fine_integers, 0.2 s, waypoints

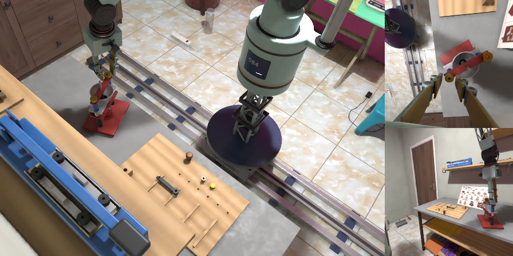R 677 -415 223, -3 -13 -99, 98 -22 0, 44. Camera 1284 482 1262, -49 -34 -80, -65 76 7
67724,-41478,22252,23791,19093,-1582,4423

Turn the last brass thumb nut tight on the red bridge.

67848,-41367,22187,24308,19507,-380,4423
